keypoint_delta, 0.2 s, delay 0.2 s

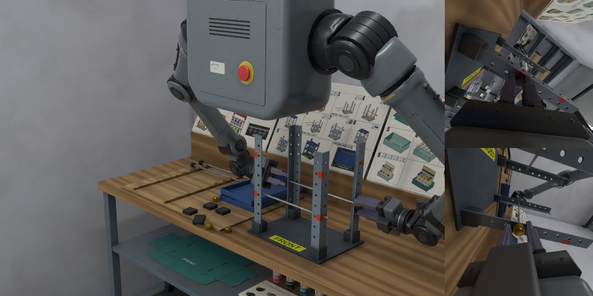R 380 628 1532, -67 0 75, -32 -91 -28, 31. L 194 626 1748, 65 0 -76, 31 -91 26, 19. Base. Camera 754, 0 28 96, 100 1 0

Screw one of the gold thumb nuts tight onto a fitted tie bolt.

R501500499497488498503511503 L502501498495516495506481504 B500500500
